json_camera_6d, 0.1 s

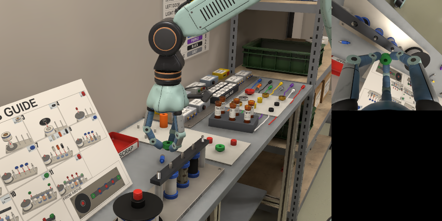R 5 78 929, 0 94 34, -43 31 -85, 22, tips 0 -23 144, 16 8 146, -16 8 145. Base. Camera 543, 0 -94 -35
{"arm": {"position": [0.005, 0.078, 0.929], "rotation": [0.903, 0.147, -0.403, -0.429, 0.306, -0.850], "gripper": 0.022, "thumb": [0.000, -0.023, 0.144], "index": [0.016, 0.008, 0.146], "middle": [-0.016, 0.008, 0.145]}, "base": [0.000, 0.000, 0.000]}

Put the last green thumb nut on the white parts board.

{"arm": {"position": [0.024, 0.058, 0.984], "rotation": [0.779, 0.217, -0.588, -0.627, 0.268, -0.731], "gripper": 0.008, "thumb": [0.000, -0.013, 0.140], "index": [-0.005, -0.001, 0.134], "middle": [0.005, -0.001, 0.134]}, "base": [0.000, 0.000, 0.000]}
